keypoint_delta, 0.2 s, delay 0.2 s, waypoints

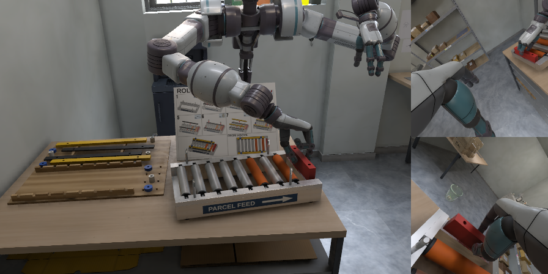R 298 558 1025, 18 95 -25, 98 -15 14, 12, tips 21 35 153, 23 82 154, 9 53 86. L 601 332 1311, 0 100 0, -4 0 100, 119, tips 21 14 152, 30 -130 154, 6 -130 154. Base. Camera 1512, -2 42 91, 100 5 0

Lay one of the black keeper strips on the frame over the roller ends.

R480442505499501499507499501t501499500i499500500m500500504 L500500501t500500500i500500500m500500500 B500499500
